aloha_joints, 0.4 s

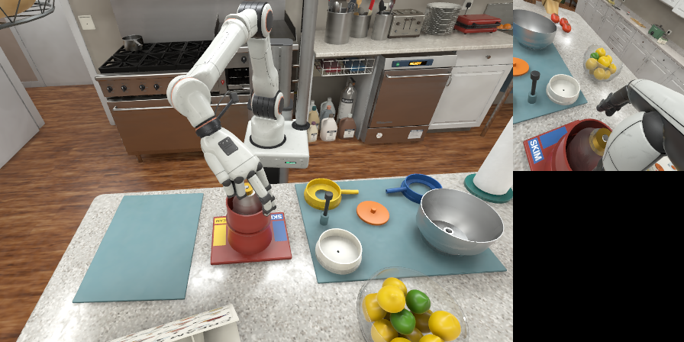R joints 18 12 95 18 79 -98, 606 -19 1123, -9 11 -99, 70 72 1, 136, tips 21 -14 175, 33 144 178, 8 148 178, -14 58 87, -31 57 78. Torso joints 529. Base. Camera 1152 64 1653, -76 -9 -64, -9 100 -3
[0.309, 0.206, 1.657, 0.316, 1.380, -1.706, 1.00, 0.021, -0.014, 0.175, 0.033, 0.144, 0.178, 0.008, 0.148, 0.178, -0.014, 0.058, 0.087, -0.031, 0.057, 0.078, 0.529, 0.000, 0.000, 0.000]

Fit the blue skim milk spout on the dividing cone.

[0.175, 0.162, 1.658, 0.253, 1.504, -1.830, 1.00, 0.021, -0.014, 0.176, 0.034, 0.148, 0.177, 0.008, 0.148, 0.178, -0.014, 0.058, 0.092, -0.030, 0.055, 0.084, 0.529, 0.000, 0.000, 0.000]
